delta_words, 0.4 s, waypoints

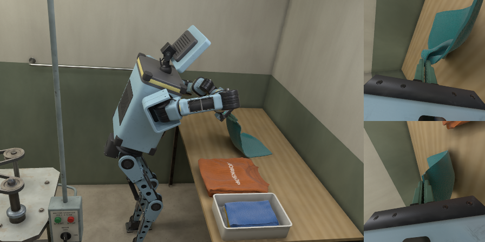R 421 924 1792, 79 59 18, -57 81 -13, 3. L 398 924 1989, 76 64 12, -59 76 -29, 4. Base. Camera 1981, 5 47 88, 99 -11 0

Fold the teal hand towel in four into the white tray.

R left 35 down 34 near 8 tipnear 1 tipleft 3 close 1 L left 34 down 35 near 7 tipnear 1 tipleft 3 close 4 B500500500
